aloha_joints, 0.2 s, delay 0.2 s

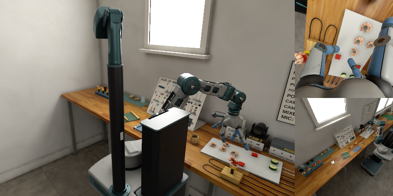R joints 111 16 23 89 0 68 -14, -248 -486 989, 0 0 -100, -38 -92 0, 42, tips 0 -30 157, 124 0 138, 0 30 157, -124 0 139. Torso joints 586. Base. Camera -557 530 1558, 65 -69 -33, -72 -69 2
[1.944, 0.271, 0.402, 1.556, -0.008, 1.186, -0.245, 0.26, 0.000, -0.030, 0.157, 0.124, 0.000, 0.138, 0.000, 0.030, 0.157, -0.124, 0.000, 0.139, 0.586, 0.000, 0.000, 0.000]

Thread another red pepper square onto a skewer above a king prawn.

[2.055, 0.230, 0.586, 1.440, -0.008, 1.117, -0.612, 0.26, 0.000, -0.030, 0.157, 0.124, 0.000, 0.139, 0.000, 0.031, 0.157, -0.123, 0.000, 0.138, 0.586, 0.000, 0.000, 0.000]
